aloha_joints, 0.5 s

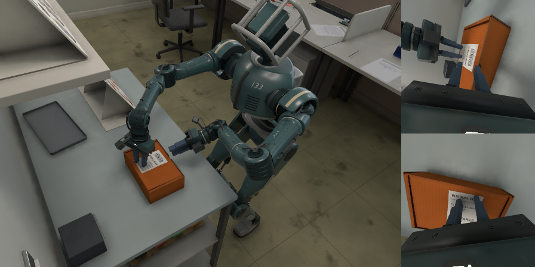R joints 87 6 -84 54 83 -87 23, 592 -19 89, 8 6 -99, 42 -91 -2, 27. L joints 91 23 -115 128 6 -85 26, 459 8 107, 89 -25 -37, -39 -1 -92, 27. Torso joints 321. Base. Camera 854 702 983, -43 -57 -70, -83 55 7
[1.580, 0.403, -2.009, 2.241, 0.100, -1.476, 0.447, 0.24, 1.520, 0.102, -1.468, 0.944, 1.454, -1.520, 0.402, 0.24, 0.321, 0.000, 0.000, 0.000]

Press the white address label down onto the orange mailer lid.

[1.883, 0.873, -2.061, 2.326, 0.415, -0.893, 0.140, 0.85, 1.528, 0.195, -1.490, 1.172, 1.478, -1.524, 0.539, 0.25, 0.322, 0.000, 0.000, 0.000]
